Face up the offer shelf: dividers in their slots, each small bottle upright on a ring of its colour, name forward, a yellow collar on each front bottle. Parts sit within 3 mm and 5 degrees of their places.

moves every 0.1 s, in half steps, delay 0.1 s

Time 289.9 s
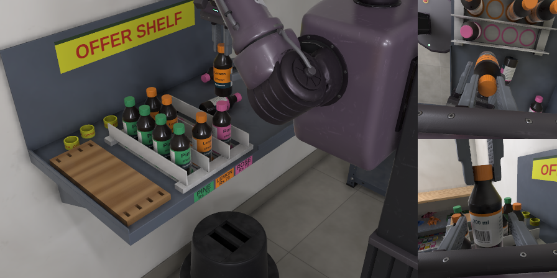C534 R508640538413501450450500587064e633596567 L506625536500600499425501566026e496538461

R532502520508502494500 L435496438502448499500e447500450
R515506522519504484500 L426498429500442500500e447500444
R498508538531506476500 L428496428500440500500e449506444
R490512571540508468500 L431498433500440500500e455510448
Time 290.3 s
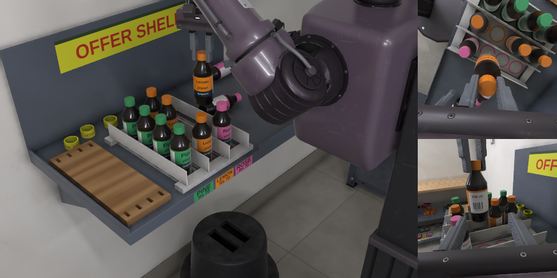C534 R513641544413512453452495588064e640593564 L491625523500600500405500531026e485538450

R487512595545508463492 L445508449498440501500e464516462
R488512605545506461500 L467526467498440501500e470522483
R490512609546504458500 L485550483500442500500e470534501
R490510609546502456500 L497576493500444500500e469546515
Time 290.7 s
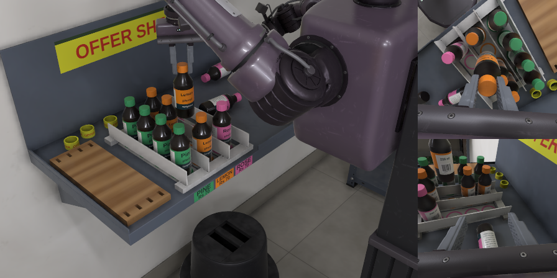C534 R510644565419550467453479586064e638585565 L481629514500600499401500485026e476541440

R489510607543500455500 L500590496500454500500e473552522
R491510606543500455500 L500590496500472500500e478550524
R492522608543498455500 L500572496500486500500e485538520
R493542607541496452500e365468500 L502542495
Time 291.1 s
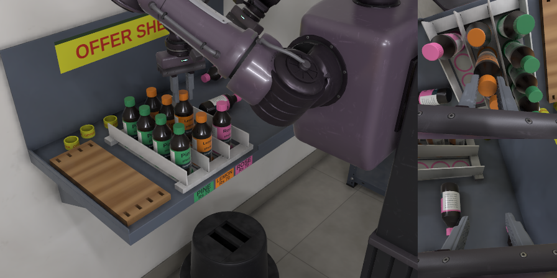C534 R508646590441580489444469577056e621573568 L480649513500600499410499457026e470551443

R496562604539496451500e353502495 L503518496
R496580599535494452500
R497572577527494463500
R496544544517496476500
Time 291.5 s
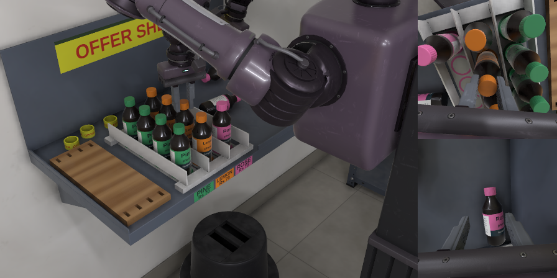C534 R506660614473596511430472566056e591570567 L480653513500600499410499456026e469554445

R501524520509500487500
R504510503505500496500
hold
hold
